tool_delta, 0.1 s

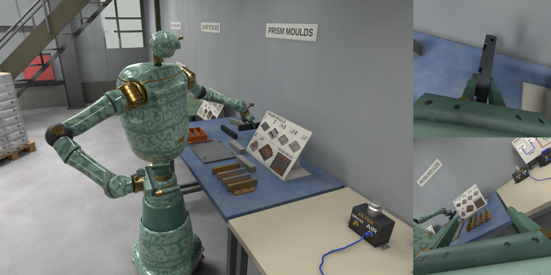R -139 567 943, 89 7 45, 39 39 -83, 110. L 338 706 1887, 54 81 23, 40 0 -92, 24. Base. Camera 807, 0 39 92, 100 0 0

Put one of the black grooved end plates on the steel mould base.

R500500499 L498481490510501485476 B500500500
